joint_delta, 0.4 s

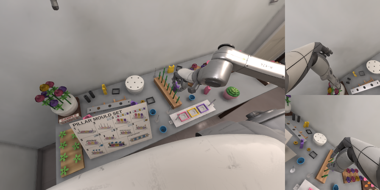R joints -3 78 -5 138 -130 62 -138, 411 -317 284, 4 1 -100, 98 18 4, 10, tips 15 32 134, 17 68 135, 7 46 81, -10 44 71. L joints 98 52 -59 112 76 -97 79, 637 78 642, 0 0 -100, -100 0 0, 104, tips 9 10 133, 25 -112 135, 6 -113 135, -11 -113 131. Torso joints 917. Base. Head -19 57. Camera 121 -25 782, 51 -17 -84, -32 -95 0

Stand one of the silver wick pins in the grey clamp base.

R430422416440372390435497t500501500i500495500m500501500r500499500 L501500500499500500499500 E500499
